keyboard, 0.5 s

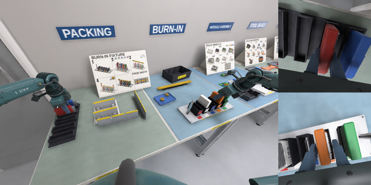R 485 397 458, -15 91 39, 94 0 35, 34. L -422 442 397, 1 100 0, -35 0 94, 21. Base. Camera 483, 0 62 79, 100 0 0

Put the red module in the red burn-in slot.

R> a27 r71 s2 k2 j2 L> d14 r72 i2 e5 j1 x13
